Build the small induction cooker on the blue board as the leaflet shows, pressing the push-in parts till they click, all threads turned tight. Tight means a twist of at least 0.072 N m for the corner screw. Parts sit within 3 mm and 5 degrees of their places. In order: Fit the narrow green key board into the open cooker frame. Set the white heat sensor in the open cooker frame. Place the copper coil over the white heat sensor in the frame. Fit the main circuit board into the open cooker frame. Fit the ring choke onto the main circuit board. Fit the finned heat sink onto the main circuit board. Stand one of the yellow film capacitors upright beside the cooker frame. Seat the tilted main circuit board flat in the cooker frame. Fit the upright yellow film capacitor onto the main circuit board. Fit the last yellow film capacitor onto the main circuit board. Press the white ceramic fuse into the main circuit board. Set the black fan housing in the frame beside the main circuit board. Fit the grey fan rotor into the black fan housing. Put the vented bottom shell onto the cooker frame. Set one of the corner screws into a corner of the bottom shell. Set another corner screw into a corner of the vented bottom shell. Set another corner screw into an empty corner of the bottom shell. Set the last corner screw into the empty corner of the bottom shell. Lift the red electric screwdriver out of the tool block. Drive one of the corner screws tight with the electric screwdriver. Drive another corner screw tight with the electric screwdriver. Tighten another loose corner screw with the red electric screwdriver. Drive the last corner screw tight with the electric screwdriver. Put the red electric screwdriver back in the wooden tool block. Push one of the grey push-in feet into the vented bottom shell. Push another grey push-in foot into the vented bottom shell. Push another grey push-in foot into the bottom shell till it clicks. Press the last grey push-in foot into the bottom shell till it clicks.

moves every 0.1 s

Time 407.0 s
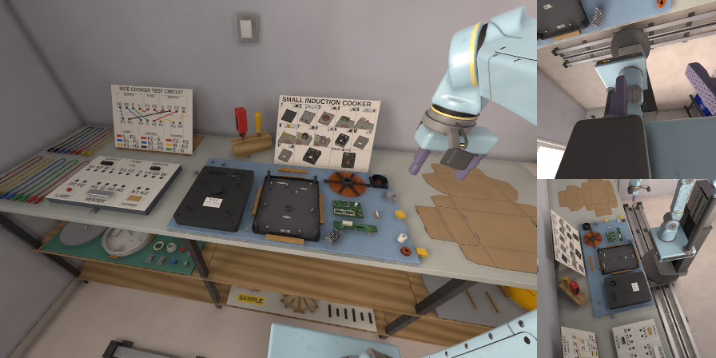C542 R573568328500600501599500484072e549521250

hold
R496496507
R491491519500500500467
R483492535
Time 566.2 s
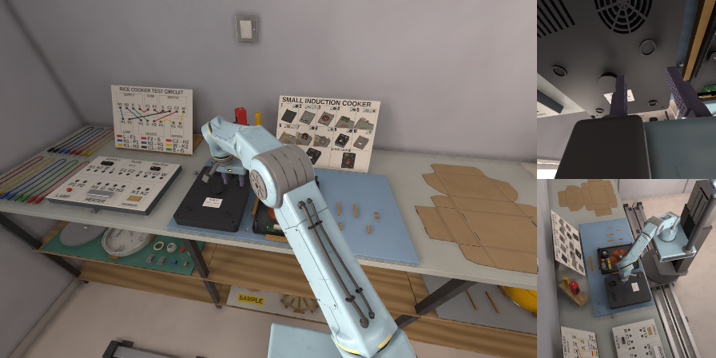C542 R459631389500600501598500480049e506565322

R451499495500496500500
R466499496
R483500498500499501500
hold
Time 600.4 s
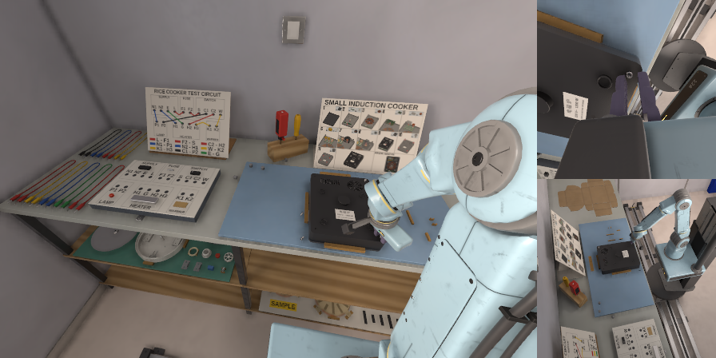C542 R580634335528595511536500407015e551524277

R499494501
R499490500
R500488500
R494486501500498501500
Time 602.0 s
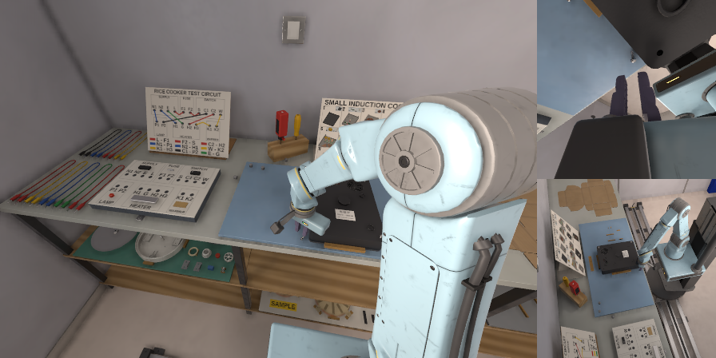C542 R523639342501600501577500437015e540528287

R500512500
hold
hold
hold
R500491499499495501500
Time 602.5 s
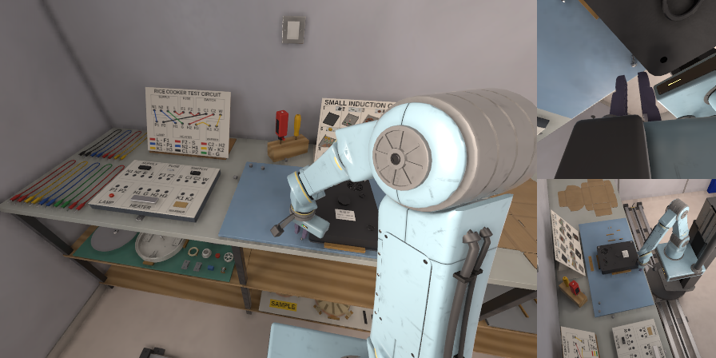C542 R523641342500600501578500437015e540529289

R500482499499489501500
R501483498499481501500
R500490497498472501500
R500495497497468501500
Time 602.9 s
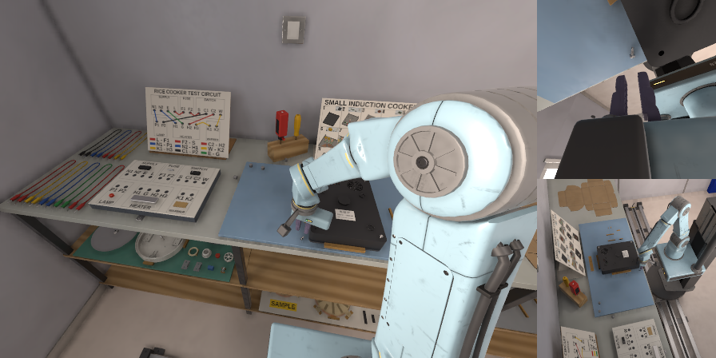C542 R523634341499600499592501462015e543527285

R500497497497468501500
R500498497498469501500
R500498497498468500500
R500498497497468499500
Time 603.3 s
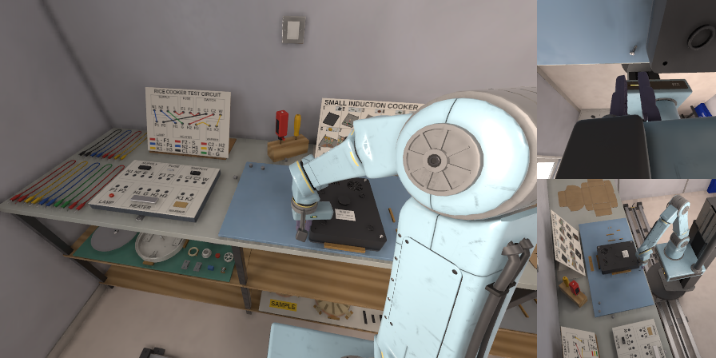C542 R523633339500600495599501510015e545527286

R501499497497468499500
R501500497498468499500
R500499497498468499500
R500499497497468499500
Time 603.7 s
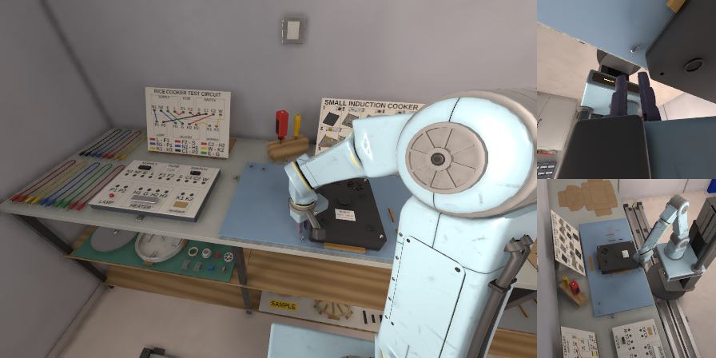C542 R523633338505600492583500556015e545527287

R500500497498468498500
R500500497499468498500
R500500497499468498500
R501500497499469498500
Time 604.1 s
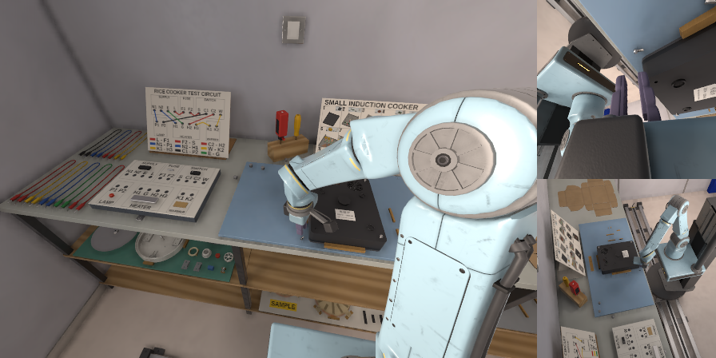C542 R523633337512599494546500589015e546527286

R501500496499468497500
R500500496499468497500
R500501497500469497500
R500501497500468497500
